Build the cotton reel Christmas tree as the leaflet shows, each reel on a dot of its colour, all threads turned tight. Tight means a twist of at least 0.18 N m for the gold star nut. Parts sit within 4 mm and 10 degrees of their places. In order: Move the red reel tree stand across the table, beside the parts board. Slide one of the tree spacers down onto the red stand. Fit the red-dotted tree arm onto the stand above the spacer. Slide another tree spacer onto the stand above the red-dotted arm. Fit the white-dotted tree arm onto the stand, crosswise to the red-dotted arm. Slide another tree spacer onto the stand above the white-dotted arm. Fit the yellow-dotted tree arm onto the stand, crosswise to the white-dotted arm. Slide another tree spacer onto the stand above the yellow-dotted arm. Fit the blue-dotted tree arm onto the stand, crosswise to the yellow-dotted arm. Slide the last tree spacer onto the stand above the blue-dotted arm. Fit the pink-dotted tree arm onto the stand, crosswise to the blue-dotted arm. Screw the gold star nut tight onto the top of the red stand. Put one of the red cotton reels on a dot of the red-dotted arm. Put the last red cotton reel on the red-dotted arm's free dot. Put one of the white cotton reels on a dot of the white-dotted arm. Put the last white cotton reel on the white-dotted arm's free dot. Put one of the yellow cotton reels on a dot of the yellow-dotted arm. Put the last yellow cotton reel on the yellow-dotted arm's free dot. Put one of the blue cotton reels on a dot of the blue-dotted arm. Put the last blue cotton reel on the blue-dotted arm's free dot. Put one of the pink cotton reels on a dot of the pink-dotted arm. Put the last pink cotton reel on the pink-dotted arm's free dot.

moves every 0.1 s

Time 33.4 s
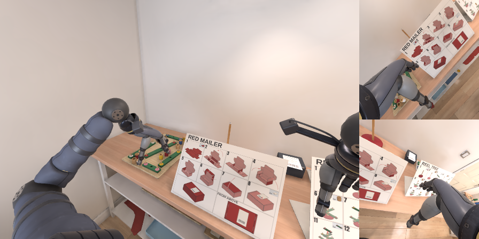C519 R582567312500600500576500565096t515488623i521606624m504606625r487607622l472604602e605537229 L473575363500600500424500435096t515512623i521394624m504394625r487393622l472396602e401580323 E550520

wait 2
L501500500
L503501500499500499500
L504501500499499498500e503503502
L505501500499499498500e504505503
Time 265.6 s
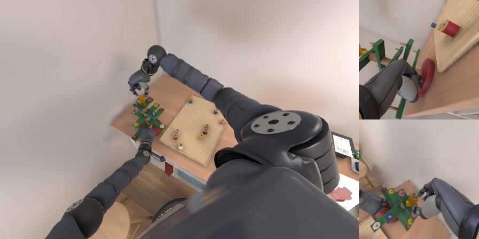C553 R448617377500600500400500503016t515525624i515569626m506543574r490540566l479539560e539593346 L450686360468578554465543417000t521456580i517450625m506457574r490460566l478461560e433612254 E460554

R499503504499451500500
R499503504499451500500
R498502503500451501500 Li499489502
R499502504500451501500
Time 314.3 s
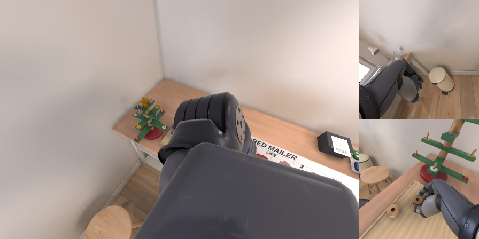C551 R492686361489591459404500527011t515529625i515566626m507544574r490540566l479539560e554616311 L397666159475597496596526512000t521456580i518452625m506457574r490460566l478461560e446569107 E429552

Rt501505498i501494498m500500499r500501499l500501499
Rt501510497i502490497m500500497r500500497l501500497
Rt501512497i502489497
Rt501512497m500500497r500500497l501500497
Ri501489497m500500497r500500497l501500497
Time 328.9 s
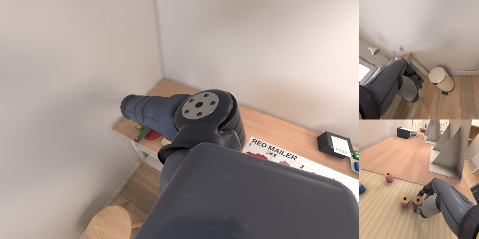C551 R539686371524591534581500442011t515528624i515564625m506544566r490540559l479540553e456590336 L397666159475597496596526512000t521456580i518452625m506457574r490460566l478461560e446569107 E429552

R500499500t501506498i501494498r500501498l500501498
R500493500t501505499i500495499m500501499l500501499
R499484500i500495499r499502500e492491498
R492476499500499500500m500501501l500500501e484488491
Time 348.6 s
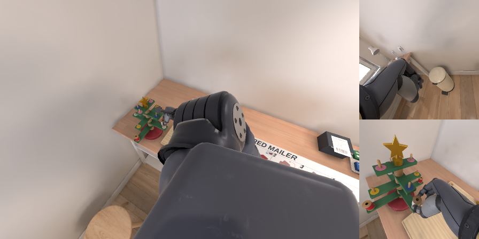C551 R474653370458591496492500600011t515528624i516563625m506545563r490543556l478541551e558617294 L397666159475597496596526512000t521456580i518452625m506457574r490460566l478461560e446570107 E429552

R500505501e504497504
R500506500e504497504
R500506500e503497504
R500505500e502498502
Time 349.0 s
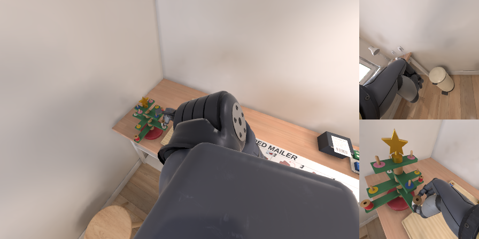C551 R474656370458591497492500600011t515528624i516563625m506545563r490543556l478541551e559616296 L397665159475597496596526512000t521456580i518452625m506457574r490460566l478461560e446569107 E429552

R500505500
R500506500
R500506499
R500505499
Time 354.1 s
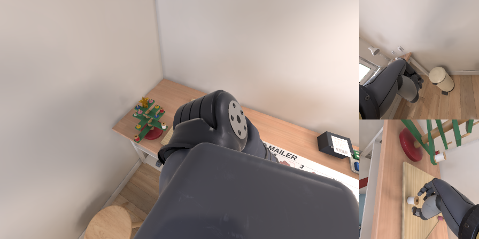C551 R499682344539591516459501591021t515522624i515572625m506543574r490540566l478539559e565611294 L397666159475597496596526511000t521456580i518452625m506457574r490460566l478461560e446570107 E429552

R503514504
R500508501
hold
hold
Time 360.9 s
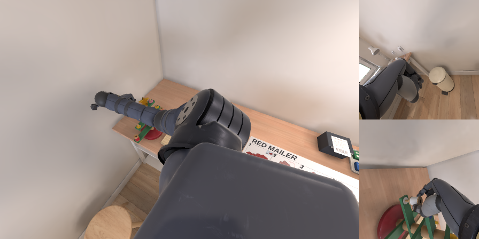C551 R425655394542591504492500600011t515529624i516564625m507545563r490543556l478542551e482611337 L397666159475597496596526512000t521456580i518452625m506457574r490460566l478461560e446570107 E429552

R499505500
R500505500
R500506500
R500506500
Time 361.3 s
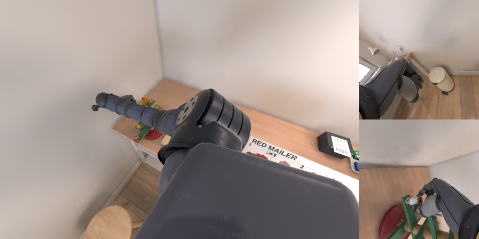C551 R425657394542591503492501600011t515529624i516564625m507545563r490543556l478542551e482611336 L397666159475597496596526512000t521456580i518452625m506457574r490460566l478461560e446570107 E429552

R500505500
R501505501
R501506501
R501505500
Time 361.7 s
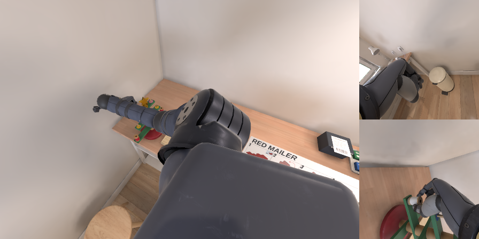C551 R425659394542591503492500600011t515529624i516564625m507545563r490543556l478542551e481611336 L397666159475597496596526512000t521456580i518452625m506457574r490460566l478461560e446570107 E429552

R501504500
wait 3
Rt501507498i501494498
Rt500501500i500499500
Rt500499500i500501500
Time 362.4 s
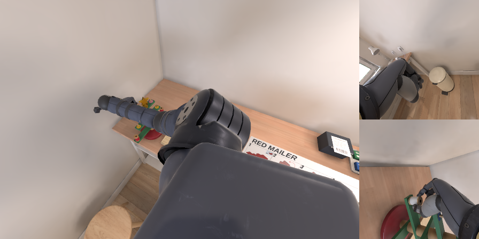C551 R425661394542591503492500600012t515529624i515565625m507545563r490543556l478542551e482611336 L397666159475597496596526512000t521456580i518452625m506457574r490460566l478461560e446570107 E429552

Rt500497500i500502500
Rt500496500i500503500
Rt500493500i500506500m500499502r500499501l500499501
Rt500495500i500505500m500499505r500499502l500498504
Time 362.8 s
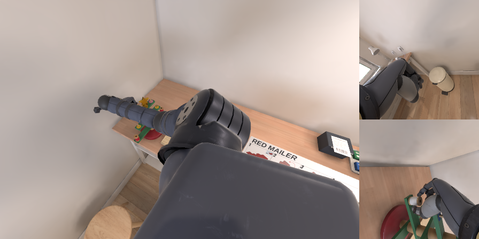C551 R425661394542591503492500600019t515523625i515570625m507545564r490542556l478541552e482611336 L397666159475597496596526512000t521456580i518452625m506457574r490460566l478461560e446570107 E429552

Rm500500506r500498506l500499503
Rm500500506r500499504l501499505
Rm500500506r500499507l501499504
R500497500m500499505l501499504
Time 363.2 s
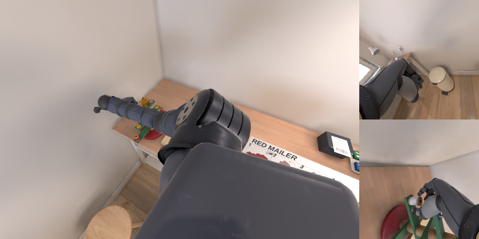C551 R425661394542591503492500600022t515521624i515572625m507544572r490541563l479539557e482611336 L397666159475597496596526512000t521456580i518452625m506457574r490460566l478461560e446570107 E429552

R500491500r500499503
R500485501r500500502l500500502
R499480505
R500476512500501502500r500500501
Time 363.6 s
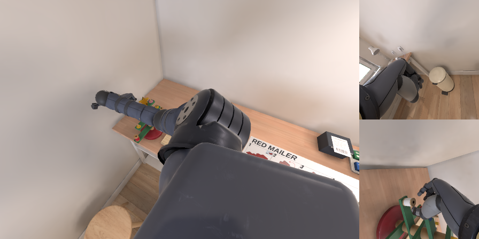C551 R425653396542591503492500600021t515521624i515572625m507544574r490541566l478539560e482610337 L397666159475597496596526512000t521456580i518452625m506457574r490460566l478461560e446570107 E429552

R504474523500503505500
R510475531500504506500
R521480532500505508500
R534488529500506509500
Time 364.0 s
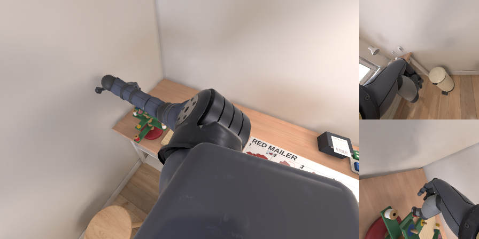C551 R432644408532595500499500600021t515521624i515572625m507544574r490540566l478539560e485607343 L397666159475597496596525511000t521456580i518452625m506457574r490460566l478461560e446570107 E429552

R548496525500506509500e545504512
R556501520500506510500
R560504515501505510500
R561507512501505509500
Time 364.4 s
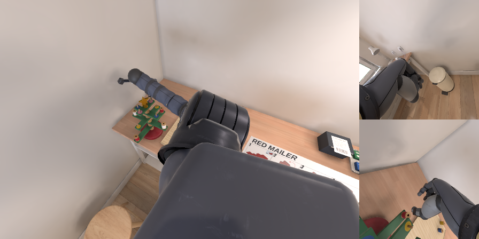C551 R452644416519598499506500600021t515521624i515572625m507544574r490540566l478539560e507609346 L397665159475597496596526511000t521456580i518452625m506457574r490460566l478461560e446569107 E429552

R560510509501506508500
R560511507501506508500
R561513506501505508500
R561514505502505508500
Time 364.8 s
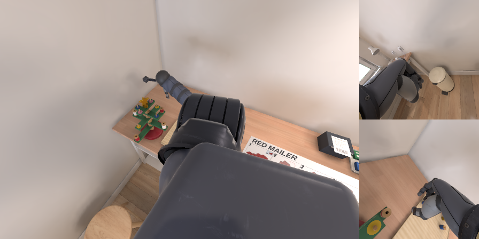C551 R479649420505600499515500599021t515521624i515572625m507544574r490540566l478539560e530612339 L397666159475597496596526511000t521456580i518452625m506457574r490460566l478461560e446569107 E429552

R561514503502505508500
R560515502502506509500
R560516501502506509500
R560517500502506509500e528500473
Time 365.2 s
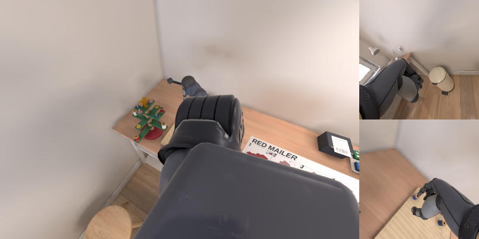C551 R505656422491600502523500597021t515521624i515572625m507544574r490540566l478539560e545614327 L397666159475597496596526511000t521456580i518452625m506457574r490460566l478461560e446569107 E429552

R560518500503506509500e526498475
R559519500503506509500
R559520500503506509500
R559520501503506508500
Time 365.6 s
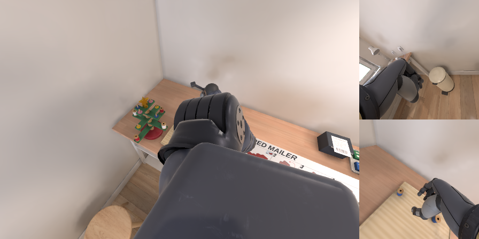C551 R534665423476597508533500595021t515521624i515572625m507544574r490540566l478539560e555613317 L397666159475597496596526512000t521456580i518452625m506457574r490460566l478461560e446570107 E429552

R559519502504506508500
R558519502504506508500
R556520502504505508500
R550519502504505507500
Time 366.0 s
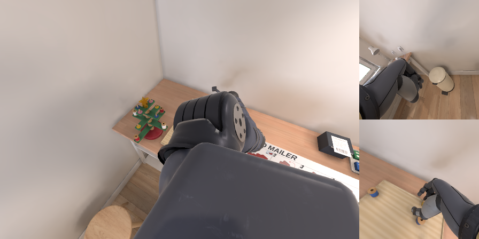C551 R556672424466593515539500592021t515521624i515572625m507544574r490540566l478539560e561609316 L397666159475597496596526511000t521456580i518452625m506457574r490460566l478461560e446570107 E429552

R537516502503504505500
R521511501501502503500
R508506500500501501500
hold
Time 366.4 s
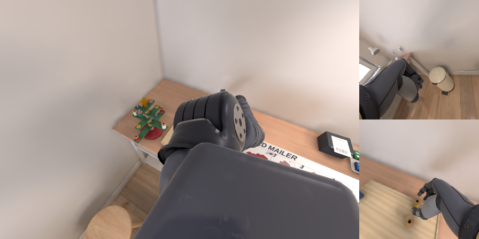C551 R567678424462591518543500590021t515521624i515572625m507544574r490540566l478539560e560608320 L397666159475597496596526511000t521456580i518452625m506457574r490460566l478461560e446569107 E429552

hold
hold
hold
hold
hold
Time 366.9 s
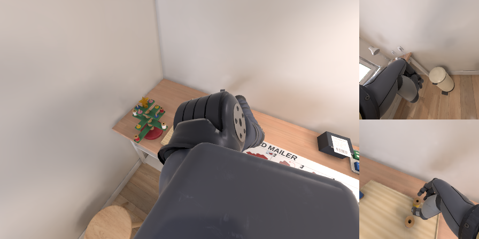C551 R567678425462591518543500590021t515521624i515572625m507544574r490540566l478539560e560608320 L397666159475597496596526511000t521456580i518452625m506457574r490460566l478461560e446569107 E429552

R503509504
R505517507
R504519505
R502517502
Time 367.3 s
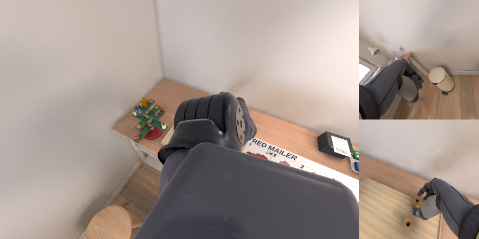C551 R569683426462591518543500590021t515521624i515572625m507544574r490540566l478539560e556608326 L397666159475597496596526511000t521456580i518452625m506457574r490460566l478461560e446570107 E429552

R500510500
hold
R500499500
hold
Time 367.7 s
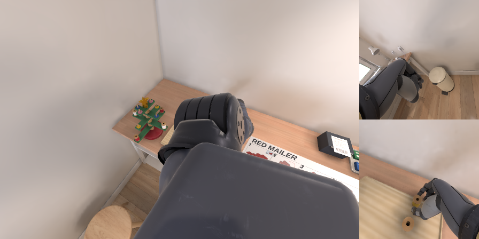C551 R569686427462591518543500590021t515521624i515572625m507544574r490540566l478539560e554608328 L397666159475597496596526512000t521456580i518452625m506457574r490460566l478461560e446570107 E429552

Rt500505500i500497500
Ri500496500
R501500500t500505500
Rt500505500i500496500
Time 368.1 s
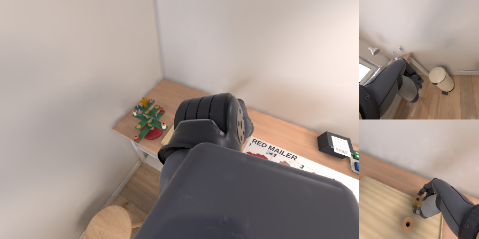C551 R569686426462591518543500590015t515526624i516569625m507544574r490540566l478539560e554608328 L397666159475597496596526511000t521456580i518452625m506457574r490460566l478461560e446570107 E429552

Ri500496500
Rt500505500i500496500
Rt500502499i500498499
Rt500507498i500494498m500500499r500500498l501500499
